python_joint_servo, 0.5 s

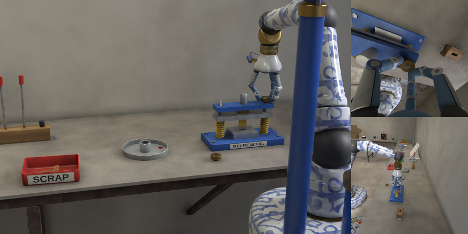R joints 11 22 9 84 -3 74 98, 541 -42 155, 1 0 -100, -19 -98 0, 29, tips 0 -24 145, -7 19 135, -17 16 145. Torso joints 399. Base. Camera -1044 708 657, 92 -25 -32, -26 -97 0
arm.servo_j([0.195, 0.384, 0.149, 1.460, -0.058, 1.296, 1.718])
arm.gripper.move(0.029)
arm.move_thumb(0.000, -0.024, 0.145)
arm.move_index(-0.007, 0.019, 0.135)
arm.move_middle(-0.017, 0.016, 0.145)
torso.move(0.399)
base.move(0.000, 0.000, 0.000)

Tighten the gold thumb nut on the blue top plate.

arm.servo_j([0.195, 0.359, 0.162, 1.414, -0.053, 1.371, 1.664])
arm.gripper.move(0.032)
arm.move_index(-0.005, 0.020, 0.134)
arm.move_middle(-0.022, 0.015, 0.145)
base.move(0.000, 0.000, 0.001)
